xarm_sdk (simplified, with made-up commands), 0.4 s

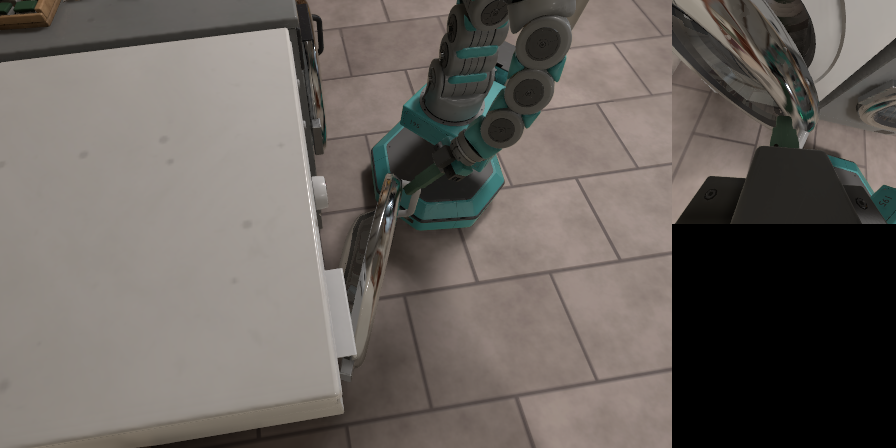R 419 109 560, 48 -40 -78, -55 -83 9, 0. Camera 862 304 1277, -33 -32 -89, -66 75 -3
arm.set_servo_cartesian([418.7, 109.3, 559.8, 173.3, -38.5, -29.3])
arm.set_gripper_position(0)

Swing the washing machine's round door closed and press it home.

arm.set_servo_cartesian([452.1, 37.5, 560.0, 169.8, -38.8, -30.5])
